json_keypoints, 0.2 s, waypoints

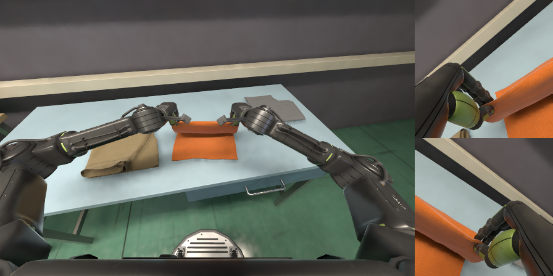R 555 -110 970, 34 7 -94, 94 6 35, 0, tips 16 33 123, 21 48 125, 5 46 125, -12 47 122, -28 49 109. L 554 136 973, 34 -6 -94, -94 3 -34, 0, tips 16 -33 124, 21 -47 125, 5 -47 125, -13 -47 122, -28 -49 109. Base. Head 0 49. Camera 101 0 1377, 66 0 -75, 0 -100 0
{"right": {"points": [514.1, -119.1, 1082.7, 545.8, -111.0, 966.8, 564.6, -109.8, 973.7], "thumb": [16.1, 33.2, 123.0], "index": [21.3, 47.9, 124.8], "middle": [4.6, 46.4, 125.2], "ring": [-12.2, 47.0, 121.9], "little": [-27.8, 49.3, 109.3]}, "left": {"points": [514.0, 143.7, 1085.3, 544.9, 136.7, 969.1, 563.7, 136.1, 975.9], "thumb": [15.8, -33.0, 123.5], "index": [21.4, -47.0, 124.5], "middle": [5.0, -47.3, 125.5], "ring": [-12.7, -47.0, 121.9], "little": [-27.9, -49.3, 109.1]}, "base": [0.0, 0.0, 0.000], "head": [0.001, 0.850]}

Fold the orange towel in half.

{"right": {"points": [487.9, -120.2, 1064.7, 527.5, -111.6, 951.2, 545.7, -110.3, 959.5], "thumb": [19.9, 68.8, 105.0], "index": [17.9, 25.4, 112.2], "middle": [4.9, 35.4, 118.6], "ring": [-12.2, 46.9, 121.9], "little": [-27.8, 49.8, 109.3]}, "left": {"points": [488.4, 143.4, 1067.2, 527.1, 136.8, 953.4, 545.5, 136.4, 961.4], "thumb": [20.7, -71.5, 103.5], "index": [18.1, -26.1, 112.6], "middle": [5.0, -35.4, 118.6], "little": [-27.8, -49.2, 109.1]}, "head": [0.003, 0.850]}
